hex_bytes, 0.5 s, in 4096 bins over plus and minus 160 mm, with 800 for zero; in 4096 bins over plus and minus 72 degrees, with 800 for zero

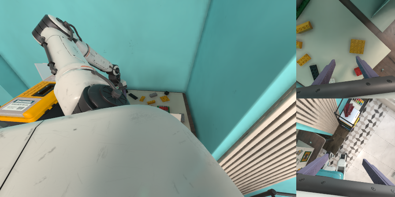R 303 188 -145, 0 100 0, 29 0 -96, 128. L -201 529 580, 0 100 0, -72 0 -69, 77. Base. Head 73 40. Camera 607, 0 64 77, 100 0 0

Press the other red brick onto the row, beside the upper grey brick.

80080080080080080000048CAFE91A7FD7FF657650800800800800800
